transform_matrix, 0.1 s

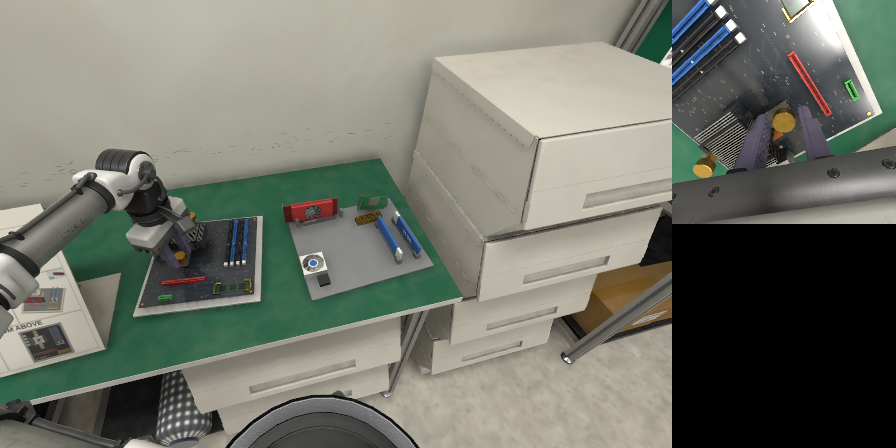R 696 282 65, 1 -1 -100, -94 34 -1, 32. Base. Camera 250 -8 596, 69 -7 -72, -10 -99 0
matrix: -0.340 -0.941 0.006 0.696 -0.941 0.340 -0.011 0.282 0.008 -0.009 -1.000 0.065; gripper: 0.032
base: 0.000 0.000 0.000

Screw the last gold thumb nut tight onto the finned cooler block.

matrix: 0.150 -0.989 0.002 0.696 -0.989 -0.150 -0.008 0.281 0.008 -0.001 -1.000 0.066
